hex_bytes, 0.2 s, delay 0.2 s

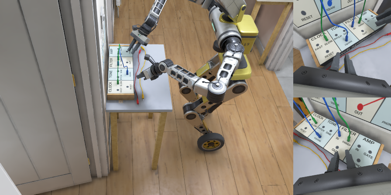R -21 1191 1371, -51 75 -41, -71 -11 69, 20. L 35 1190 1161, -61 72 33, 63 18 76, 15. Base. Camera 1293, 5 76 64, 100 -6 0

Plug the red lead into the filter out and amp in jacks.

70C82677A8705666B9D0673B75C7B18095C99DDDC8800800800
